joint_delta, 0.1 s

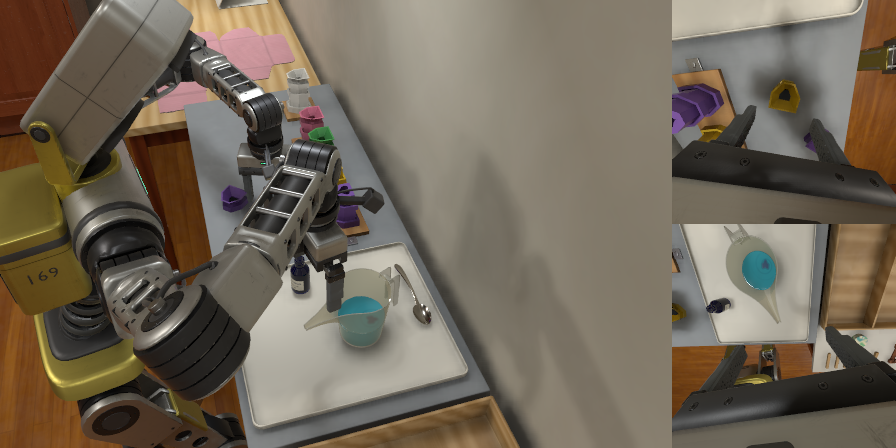R joints -4 123 27 127 -51 86 -135, 294 -276 1122, 0 0 -100, 0 -100 0, 110. L joints 87 34 -87 117 89 -93 142, 365 90 964, 0 0 -100, -86 52 0, 75. Torso joints 417. Base. Camera 45 -815 1806, 33 63 -70, 89 -46 1

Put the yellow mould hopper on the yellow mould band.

L489499492499486508501500 B500500500
